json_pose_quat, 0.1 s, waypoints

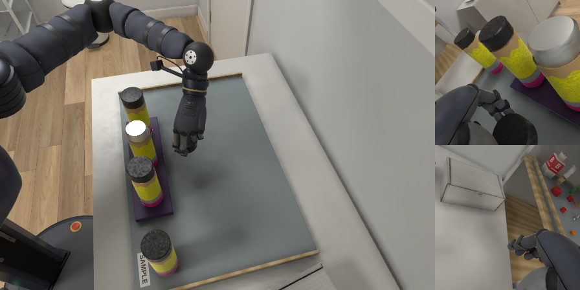R 465 -197 253, 0 0 -100, 100 0 0, 96, tips 15 -12 123, 21 106 124, 4 106 125, -13 107 122, -28 104 102. L 436 332 131, 0 0 -100, 0 100 0, 53, tips 15 -12 124, 24 -81 126, 6 -80 125, -9 -41 57, -21 -41 52. Base. Camera 604 -95 772, -11 56 -83, 98 22 2
{"right": {"position": [0.465, -0.197, 0.253], "rotation": [0.000, -0.708, -0.707, 0.000], "gripper": 0.096, "thumb": [0.015, -0.012, 0.123], "index": [0.021, 0.106, 0.124], "middle": [0.004, 0.106, 0.125], "ring": [-0.013, 0.107, 0.122], "little": [-0.028, 0.104, 0.102]}, "left": {"position": [0.436, 0.332, 0.131], "rotation": [0.002, -0.002, 1.000, -0.001], "gripper": 0.053, "thumb": [0.015, -0.012, 0.124], "index": [0.024, -0.081, 0.126], "middle": [0.006, -0.080, 0.125], "ring": [-0.009, -0.041, 0.057], "little": [-0.021, -0.041, 0.052]}, "base": [0.000, 0.000, 0.000]}

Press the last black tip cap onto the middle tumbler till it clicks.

{"right": {"position": [0.464, -0.196, 0.254]}, "left": {"position": [0.407, 0.326, 0.221], "rotation": [0.001, -0.002, 1.000, 0.000], "gripper": 0.038, "thumb": [0.016, -0.026, 0.123], "index": [0.024, -0.074, 0.125], "middle": [0.006, -0.073, 0.124], "ring": [-0.010, -0.043, 0.056], "little": [-0.021, -0.042, 0.051]}}
